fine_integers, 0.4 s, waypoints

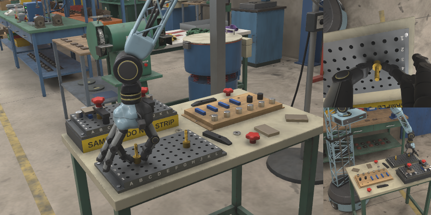R 675 466 49, 0 0 -100, 56 83 0, 19, tips 0 -23 176, 30 99 175, 0 20 177, -30 107 171. Camera -29 1169 570, 60 -72 -35, -78 -63 -6
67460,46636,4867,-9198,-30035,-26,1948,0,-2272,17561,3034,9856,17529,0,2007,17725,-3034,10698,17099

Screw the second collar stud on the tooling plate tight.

67516,46639,4938,-21133,-23212,-24,488,0,-1277,17219,3034,9846,17536,0,418,17133,-3034,10861,16946
